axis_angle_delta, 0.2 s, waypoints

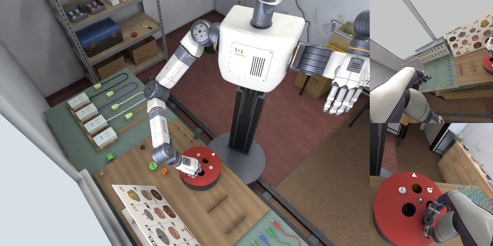R 491 -101 106, 0 -1 -100, -42 91 -1, 21, tips 15 27 125, 24 64 126, 6 61 126, -10 40 66, -21 39 59. L 251 302 568, 0 0 -100, -100 0 0, 96, tips 15 12 123, 21 -106 124, 4 -106 125, -13 -107 122, -28 -104 102. Base. Camera 908 164 1177, -49 -32 -81, -46 89 -7

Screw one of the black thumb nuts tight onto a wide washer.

right position: -0.1 -0.2 0.0; rotation: 0.00 0.00 -1.00 27.0; gripper: 0.3; thumb: 0.2 2.3 -0.7; index: -0.1 -1.2 -0.4; middle: 0.0 -0.6 -0.4; ring: 0.0 0.0 -0.3; little: 0.0 0.0 -0.2
left position: -0.1 -0.1 0.0; rotation: 0.75 -0.67 -0.02 0.1
base: 0.0 0.0 0.0
